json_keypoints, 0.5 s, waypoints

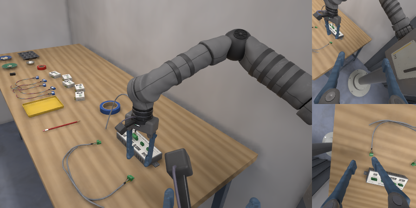R 576 -203 134, 2 8 -100, 98 -21 0, 52. L 358 77 350, -15 -83 -53, -97 2 24, 124. Camera 398 337 680, 20 -84 -51, -96 -27 6
{"right": {"points": [573.9, -212.6, 253.3, 540.8, -195.2, 133.8, 611.1, -210.3, 133.7]}, "left": {"points": [375.6, 177.1, 414.2, 288.2, 78.5, 367.0, 428.2, 75.8, 333.1]}}

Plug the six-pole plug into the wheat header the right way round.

{"done": true}
